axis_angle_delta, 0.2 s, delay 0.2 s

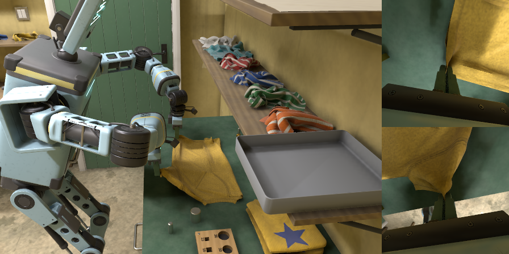R 385 -143 885, 7 1 -100, 0 -100 -1, 2. L 484 210 838, -5 0 -100, -7 -100 0, 2. Base. Camera 411 -1126 1600, 9 88 -47, 99 -11 0

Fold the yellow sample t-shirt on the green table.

right position: 3.9 -0.2 3.8; rotation: -0.11 -0.99 -0.11 4.3; gripper: 0.0
left position: 1.0 0.0 1.0; rotation: 0.10 0.99 0.00 1.9; gripper: 0.2
base: 0.0 0.0 0.0
